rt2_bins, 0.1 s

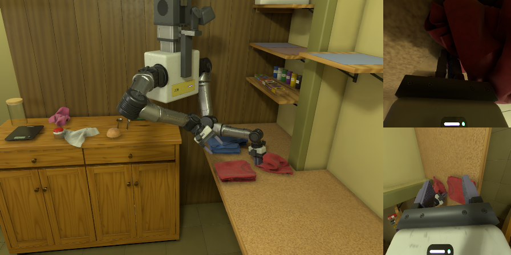R 477 -201 263, 72 26 -64, -40 -60 -69, 60. L 521 211 15, 20 -3 -98, 97 -12 20, 7. Base. Camera 1181 -1232 891, -59 71 -39, 76 65 2

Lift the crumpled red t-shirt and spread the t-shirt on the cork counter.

0 128 128 128 128 128 128 93 130 128 134 130 128 126 233 128 128 128
